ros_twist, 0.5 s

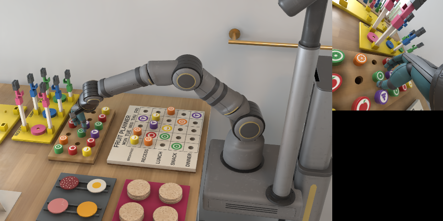R 636 -24 65, 0 0 -100, 72 -69 0, 41, tips 13 12 105, 20 66 106, 6 66 105. Base. Camera 122 1179 984, 14 -82 -56, -99 -16 -1

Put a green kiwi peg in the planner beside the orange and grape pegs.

twist: {linear: {x: 0.002, y: 0.000, z: -0.034}, angular: {x: 0.00, y: 0.00, z: 0.00}}
gripper: {position: 0.030}
thumb: {thumb_x: 0.000, thumb_y: 0.020, thumb_z: -0.002}
index: {index_x: 0.000, index_y: -0.009, index_z: -0.002}
middle: {middle_x: 0.000, middle_y: -0.009, middle_z: -0.002}
cmd_vel: {linear: {x: 0.000, y: 0.000}, angular: {z: 0.000}}
